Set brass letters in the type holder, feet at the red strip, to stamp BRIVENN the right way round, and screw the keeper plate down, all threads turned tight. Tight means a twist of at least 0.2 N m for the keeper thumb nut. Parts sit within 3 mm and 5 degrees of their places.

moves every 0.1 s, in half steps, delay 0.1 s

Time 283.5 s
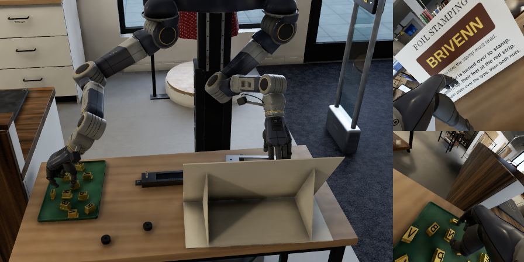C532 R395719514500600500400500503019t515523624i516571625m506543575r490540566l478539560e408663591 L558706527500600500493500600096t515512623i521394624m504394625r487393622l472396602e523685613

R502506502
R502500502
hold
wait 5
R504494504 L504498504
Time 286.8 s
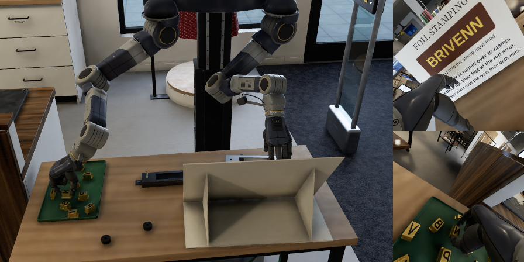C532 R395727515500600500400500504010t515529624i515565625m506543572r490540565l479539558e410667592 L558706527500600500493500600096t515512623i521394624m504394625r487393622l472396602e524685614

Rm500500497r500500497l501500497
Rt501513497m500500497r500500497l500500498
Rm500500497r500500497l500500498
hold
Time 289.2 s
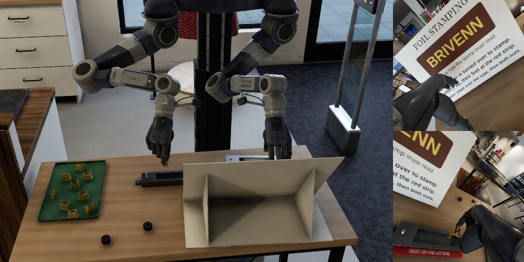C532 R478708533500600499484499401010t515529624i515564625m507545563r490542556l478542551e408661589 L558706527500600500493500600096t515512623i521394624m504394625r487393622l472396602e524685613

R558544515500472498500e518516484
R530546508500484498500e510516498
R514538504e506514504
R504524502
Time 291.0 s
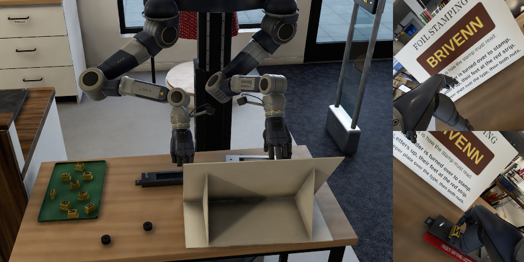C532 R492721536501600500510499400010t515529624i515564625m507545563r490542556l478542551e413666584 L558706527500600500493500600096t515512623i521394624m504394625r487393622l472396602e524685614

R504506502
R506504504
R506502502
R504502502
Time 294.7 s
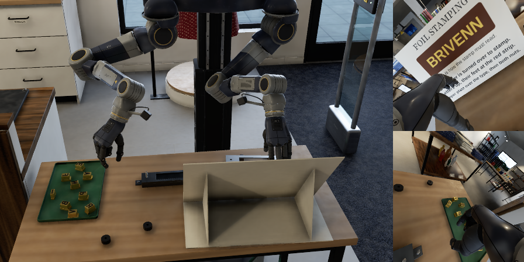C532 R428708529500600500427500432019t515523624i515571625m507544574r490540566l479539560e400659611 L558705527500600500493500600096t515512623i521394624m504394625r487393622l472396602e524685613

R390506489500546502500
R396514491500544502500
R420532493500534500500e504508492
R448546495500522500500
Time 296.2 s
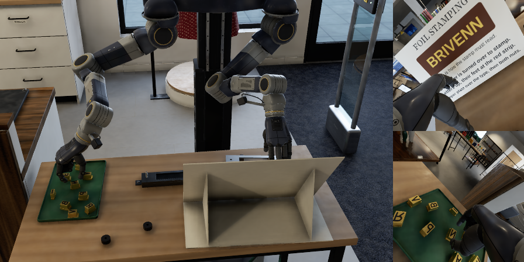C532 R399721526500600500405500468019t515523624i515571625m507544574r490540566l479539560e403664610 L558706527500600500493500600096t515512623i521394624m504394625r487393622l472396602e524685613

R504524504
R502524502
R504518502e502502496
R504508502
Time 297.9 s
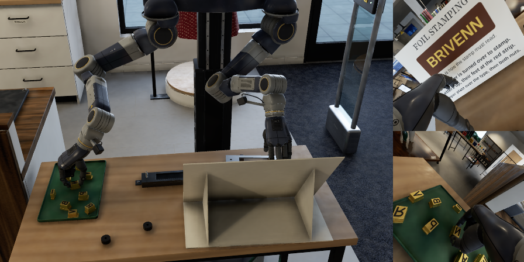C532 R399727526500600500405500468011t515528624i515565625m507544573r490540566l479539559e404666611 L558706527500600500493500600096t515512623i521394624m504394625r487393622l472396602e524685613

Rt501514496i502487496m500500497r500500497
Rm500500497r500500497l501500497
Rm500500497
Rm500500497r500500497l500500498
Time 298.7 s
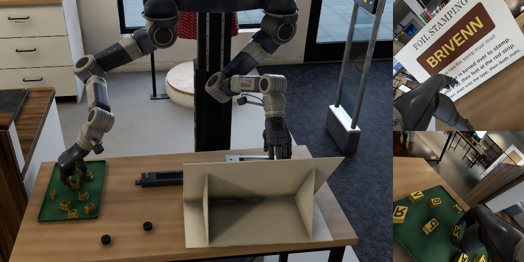C532 R399726526500600500405500468010t515529624i516564625m507544566r490540559l479539553e404665611 L558706527500600500493500600096t515512623i521394624m504394625r487393622l472396602e524685613

R506440502500498500500
R524430504500490500500m500501498r500501499l500501499e486472500
R550434509500480500500e486470504
R578450511500468500500e492480506
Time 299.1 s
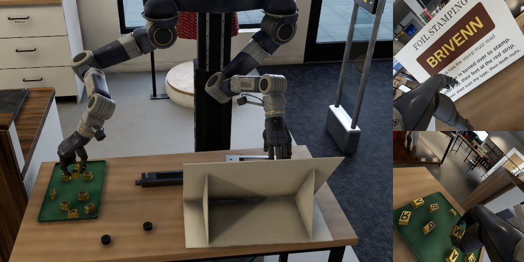C532 R403713526500600499407500463010t515529624i516564625m507544563r490541557l478541552e401661611 L558706527500600500493500600096t515512623i521394624m504394625r487393622l472396602e524685613

R600470513500458500500r499501499l500501499e496490504
R612486513500452500500e498498500
R616494513500452500500e500500492
R616498515500452500500e502502486
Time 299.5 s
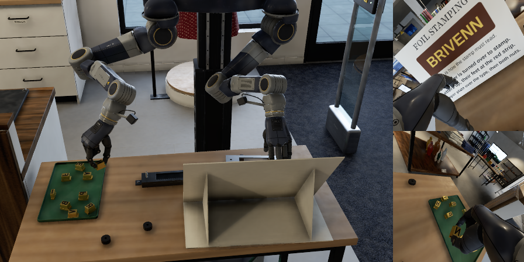C532 R425708529500600499424499435010t515529624i516564625m507545562r490542556l478542551e400659612 L558706527500600500493500600096t515512623i521394624m504394625r487393622l472396602e524685613

R616500515500450498500e504502478
R618498513500450498500e504502468
R618498513500450500500e507500458
R618498515500450500500e511502452
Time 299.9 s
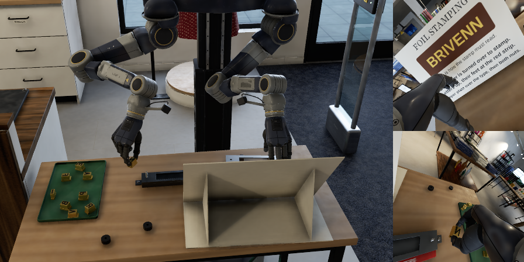C532 R450708532500600499454499411010t515529624i516564625m507545562r490542556l478542551e401659607 L558705527500600500493500600096t515512623i521394624m504394625r487393622l472396602e523685613

R616498515500450498500e519504446
R614504515500452498500e521506442
R608512513500456498500e525510442
R590524511500462500500e525516454
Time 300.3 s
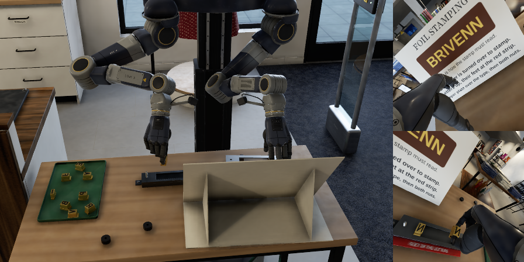C532 R476709535501600499490500401010t515529624i516564625m507545562r490542556l478542551e405660595 L558706527500600500493500600096t515512623i521394624m504394625r487393622l472396602e524685613

R562538509498474500500e520518474
R536544506498486498500t502514496i501487496r500501500e514518492
R516540504500494498500
R504528504500498500500
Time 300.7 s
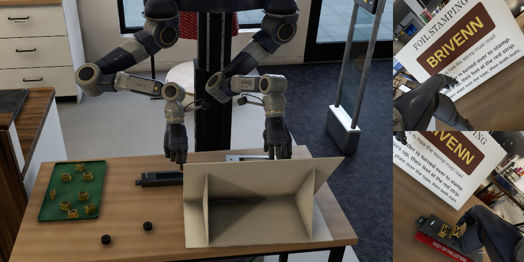C532 R488717536501600499507499400010t515529624i515564625m507545562r490543556l478542551e410663588 L558706527500600500493500600096t515512623i521394624m504394625r487393622l472396602e524685614

R502514502
R502506500
hold
hold
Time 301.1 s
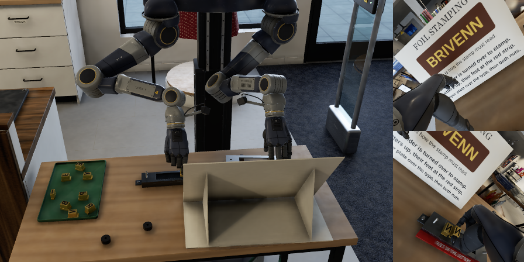C532 R488721536501600499508499400010t516529624i515564625m507545562r490543556l478542551e410665588 L558706527500600500493500600096t515512623i521394624m504394625r487393622l472396602e524685614

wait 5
R504498504500496500500
R506500504500494500500
R504502502
R502502502
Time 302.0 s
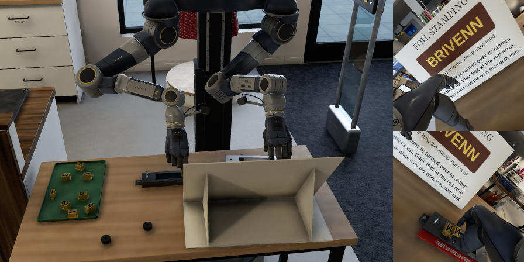C532 R488721536501600499510499400010t516529624i515564625m507545562r490543556l478542551e410665588 L558706527500600500493500600096t515512623i521394624m504394625r487393622l472396602e524685614

R502504502
R502506502
R504504502
R504504502
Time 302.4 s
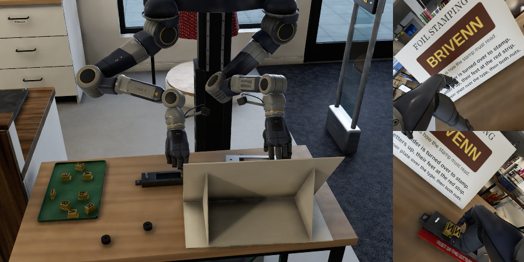C532 R488722536501600499510499401010t516529624i515564625m507545562r490543556l478542551e410665589 L558706527500600500493500600096t515512623i521394624m504394625r487393622l472396602e524685614

hold
R502502502
R502502502
hold
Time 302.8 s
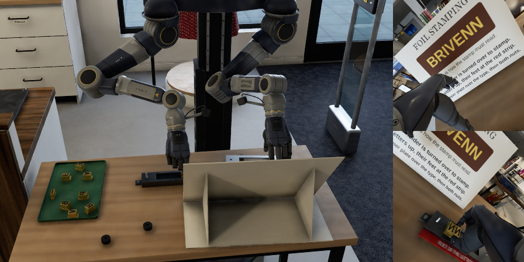C532 R489723536501600499510499401010t516529624i515564625m507545562r490543556l478542551e411666589 L558706527500600500493500600096t515512623i521394624m504394625r487393622l472396602e524685614

R502500502
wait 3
Rt500507498i501493498
Rt500499500i500499500
Rt500498500i500501500
Rt500497500i500503500
Rt500497500i500504500
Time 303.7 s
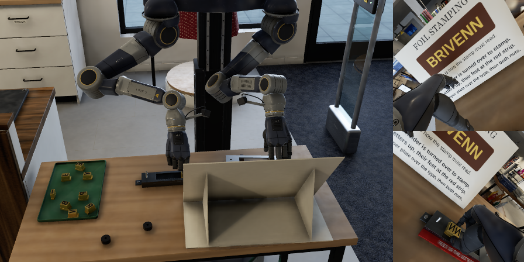C532 R489724536501600499510499401013t515528624i515565625m507545562r490543556l478542551e411666589 L558706527500600500493500600096t515512623i521394624m504394625r487393622l472396602e524685614

Rt500497500
Rm500499504r500499502l500499501
Rt500498500i500502500m500498507r500500504l501498505
Rm499499509r500499504l500499504
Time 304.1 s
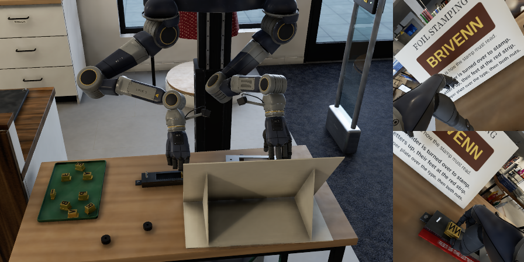C532 R489724536501600499510499401018t515525624i515569625m507544563r490543556l478542551e411666589 L558706527500600500493500600096t515512623i521394624m504394625r487393622l472396602e524685614

Rr500498506l501498504
Rm500500502l501499504
Rm500500502r500500503l501499504
Rm500500502r500500502l500500502
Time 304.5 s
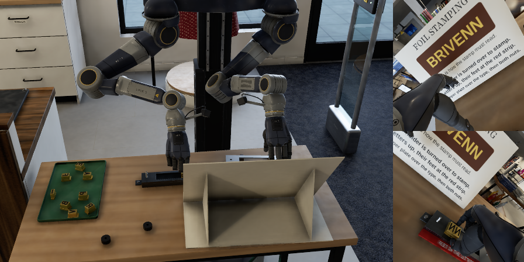C532 R489724536501600499510499401019t515523624i515571625m506543571r490540563l478539557e411666589 L558706527500600500493500600096t515512623i521394624m504394625r487393622l472396602e524685614

R502492502r500500502l500500502
R502480502m500501502
R494460504500504500500
R482440506500512500500e488476496
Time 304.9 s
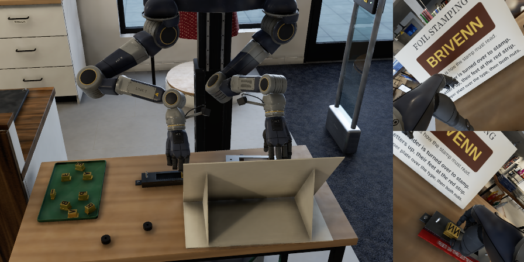C532 R489722536501600499510499401019t515523624i515571625m506543573r490541565l478539559e411666588 L558706527500600500493500600096t515512623i521394624m504394625r487393622l472396602e524685614

R456436509500528500500
R428450515500546502500
R402470519502562502500e481504548
R386486521502574500500e483508560
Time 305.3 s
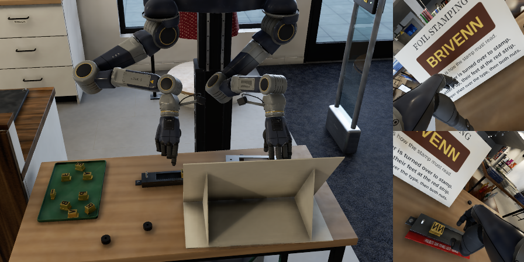C532 R479710538501600499489499401019t515523624i515571625m506544574r490541566l478539560e407663592 L558706527500600500493500600096t515512623i521394624m504394625r487393622l472396602e523685613

R380496521500578500500e487512564
R378498522500578502500e493516562
R378500522502580502500e497516554
R378500522502580502500e501516546
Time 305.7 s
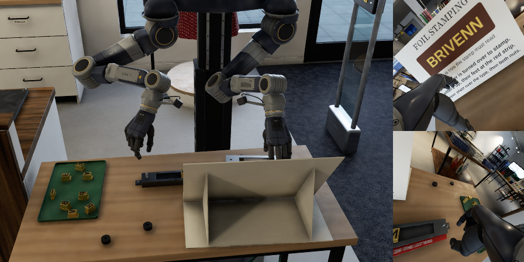C532 R452708542501600499437500422019t515523624i515571625m506544574r490541566l478539560e404665606 L558706527500600500493500600096t515512623i521394624m504394625r487393622l472396602e523685613

R376500522502580502500e504516538
R376500522502580502500e504514530
R378502522500578502500e506512522
R378504522500578502500e506510512
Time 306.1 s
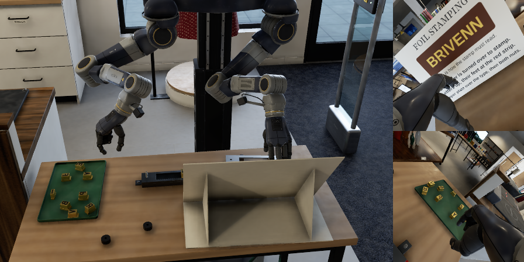C532 R428708546501600500406501465019t515523624i515571625m506544574r490541566l478539560e404668616 L558706527500600500493500600096t515512623i521394624m504394625r487393622l472396602e524685613

R392518521502570500500e508512504
R420538515502554500500e510516500
R448548511500534502500e512518500
R474546506500518502500e510518502
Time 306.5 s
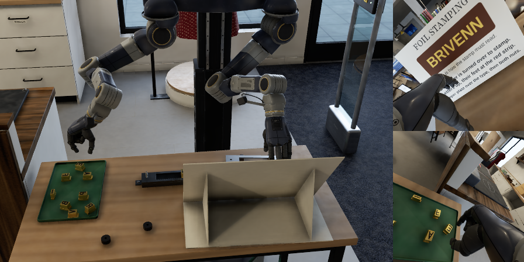C532 R402712550501600501403501523019t515523624i515571625m506544574r490541566l478539560e406671618 L558705527500600500493500600096t515512623i521394624m504394625r487393622l472396602e524685613

R490536504500508502500e508512500
R498520502
R502508502
hold
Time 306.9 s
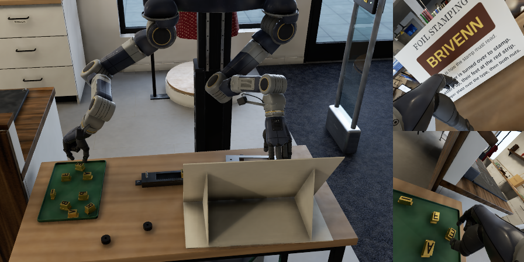C532 R398720551501600501405500531019t515523624i515571625m506544574r490541566l478539560e408673619 L558705527500600500493500600096t515512623i521394624m504394625r487393622l472396602e524685613

R502498502
hold
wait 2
R502512502
R502526500498500502500
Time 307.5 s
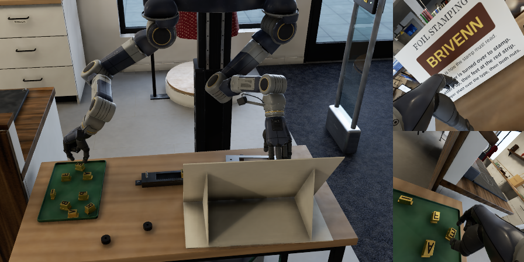C532 R398721551500600500405500531019t515523624i515571625m506544574r490541566l478539560e408674619 L558706527500600500493500600096t515512623i521394624m504394625r487393622l472396602e524685613

R502526500
R500518502
R500510504
hold
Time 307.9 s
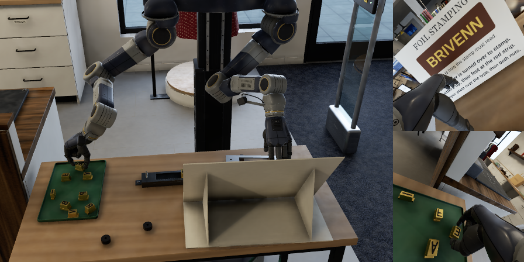C532 R398726551500600500405500531019t515523624i515571625m506544574r490541566l478539560e409676619 L558706527500600500493500600096t515512623i521394624m504394625r487393622l472396602e524685613

R502498502
hold
Rt500503500i500496500
Rt500504500i500495500
Ri500495500
Rt500503500i500495500
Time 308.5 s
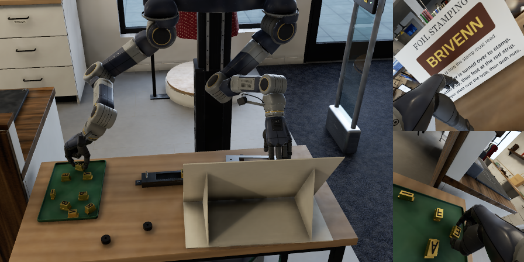C532 R398727551500600500405500531017t515525624i515569625m506544574r490541566l478539560e410676619 L558706527500600500493500600096t515512623i521394624m504394625r487393622l472396602e524685613

Rt500503500i500495500
Ri500495500
Ri501496499
Rt500508498i501492497m500500497r500500498l501500498
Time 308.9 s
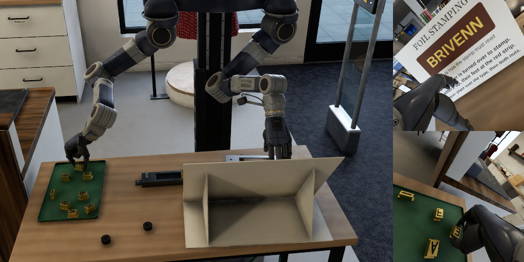C532 R398726551500600500405500531012t515527624i515565626m506544574r490541566l478539560e410676619 L558706527500600500493500600096t515512623i521394624m504394625r487393622l472396602e524685613

Rt501513496i502487495r500500497
Rt501514496m500500497l501500497
Rt501514496i502487496m500500497r500500497l501500497
Rm500500497r500500497
Rm500500497l501500498
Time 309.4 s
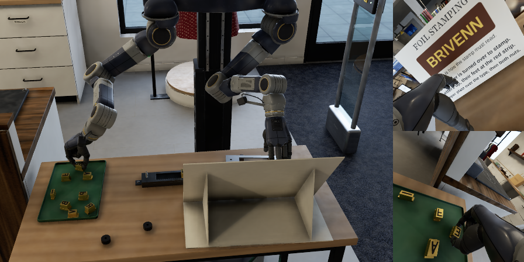C532 R398727551500600500405500531010t515528624i515563625m506544571r490540563l479539557e410676619 L558706527500600500493500600096t515512623i521394624m504394625r487393622l472396602e524685613

Rm500500497r500500497l500500498
hold
R502494502m500500497r500501497l500500498
R502484502
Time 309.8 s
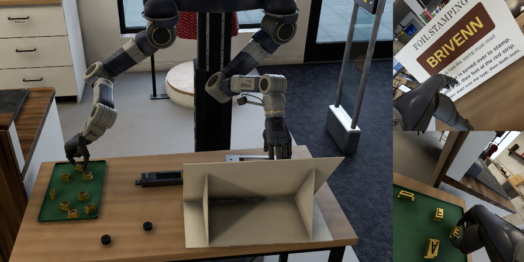C532 R398727551500600500405500531010t515528624i515563625m507544567r490540559l479539554e410676619 L558706527500600500493500600096t515512623i521394624m504394625r487393622l472396602e524685613

R502470502m500500497r500501498l500501498
R508446500500496500500e484480494
R520428498500488500500e480472492
R548430493500470500500m500501499r500501499l500501499e484474494
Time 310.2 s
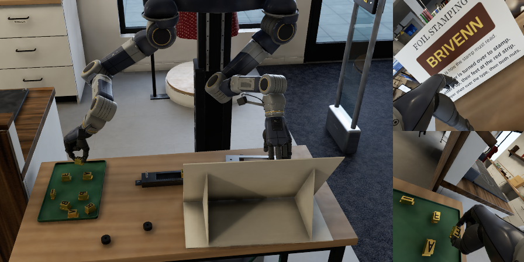C532 R399718550500600500404500529010t515528624i515563625m507544564r490541557l479540552e408674619 L558706527500600500493500600096t515512623i521394624m504394625r487393622l472396602e524685613

R578444487500450500500e488478494
R602468483500434500500e490484492 L502500504
R616484481500424500500e492486488
R624494480500420498500e492486482
